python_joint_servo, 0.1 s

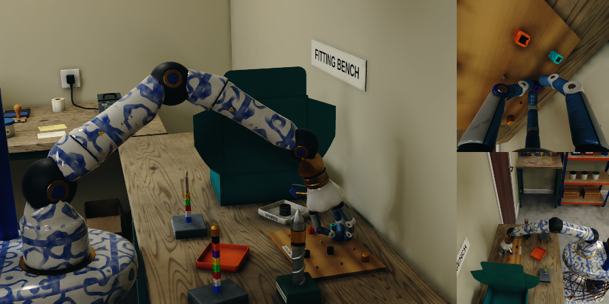R joints -22 53 -31 78 42 37 -28, 712 37 876, 38 3 -92, 92 6 38, 17, tips 0 -7 146, 18 10 147, -18 10 147. Torso joints 518. Base. Camera 179 -1391 1554, 18 94 -30, 98 -19 -3
arm.servo_j([-0.384, 0.920, -0.549, 1.366, 0.730, 0.639, -0.486])
arm.gripper.move(0.017)
arm.move_thumb(0.000, -0.007, 0.146)
arm.move_index(0.018, 0.010, 0.147)
arm.move_middle(-0.018, 0.010, 0.147)
torso.move(0.518)
base.move(0.000, 0.000, 0.000)

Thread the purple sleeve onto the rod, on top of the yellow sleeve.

arm.servo_j([-0.383, 0.921, -0.549, 1.365, 0.731, 0.639, -0.486])
arm.gripper.move(0.015)
arm.move_thumb(0.000, -0.010, 0.148)
arm.move_index(0.015, 0.009, 0.147)
arm.move_middle(-0.015, 0.009, 0.147)
